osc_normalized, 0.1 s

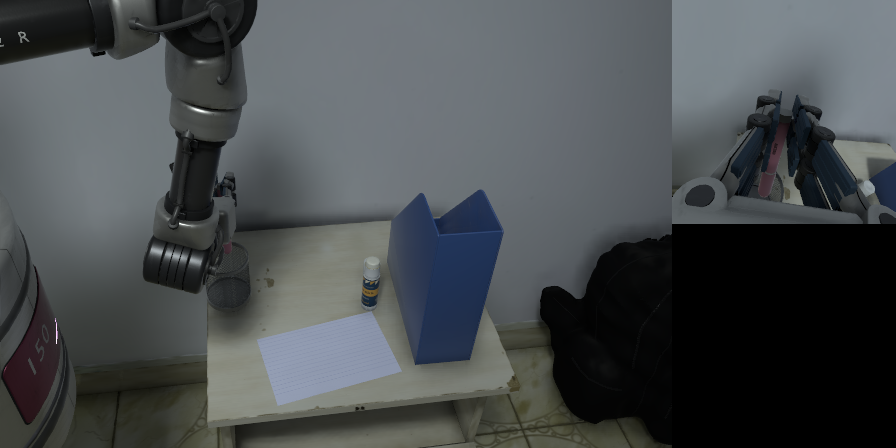R 345 371 237, 18 94 -30, 98 -18 4, 14. Camera 389 -463 872, 13 75 -65, 99 -15 3

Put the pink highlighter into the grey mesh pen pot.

[-0.001, 0.006, -0.003, 0.006, 0.008, -0.003, 1.00]
